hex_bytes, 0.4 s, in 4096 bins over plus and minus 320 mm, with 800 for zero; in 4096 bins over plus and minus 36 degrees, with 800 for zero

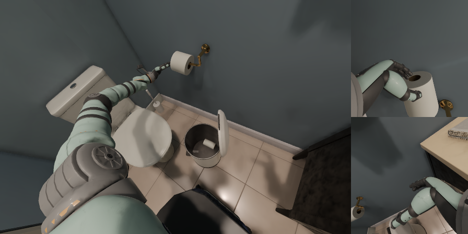R 282 242 98, -57 34 74, 80 44 41, 81, tips 13 -10 103, 18 89 104, 3 90 105. L -165 393 629, 98 -14 12, 5 -44 -90, 43, tips 13 -12 105, 18 -67 106, 3 -68 106. Camera 1100, -25 81 53, 96 29 0

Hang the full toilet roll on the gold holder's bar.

80080080080080080000080080080080080080080080080078286C87A85982B82677C800800800800800800800800800
